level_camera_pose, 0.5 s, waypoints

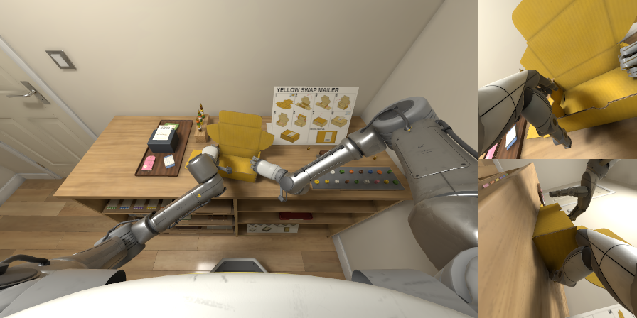R 90 645 460, -16 65 74, -89 -43 18, 10, tips 16 35 134, 24 60 134, 7 63 136, -11 69 132. L -105 593 437, 0 98 20, 3 20 -98, 104, tips 9 9 133, 25 -111 135, 5 -113 135, -10 -110 131. Base. Head 0 52. Camera 667, 0 79 61, 100 0 0
R522661365484565574411457518010t500500500i500500500m500500500r500500500 L474648359500598520503520402104t500500500i500500500m500500500r500500500 B500500500 E500500

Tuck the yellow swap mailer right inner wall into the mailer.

R523664365494565576407469519012t500499500i500502500m500500499r500502500 L468643363505598519473519406104t500499500i500499500m502501500r499498500
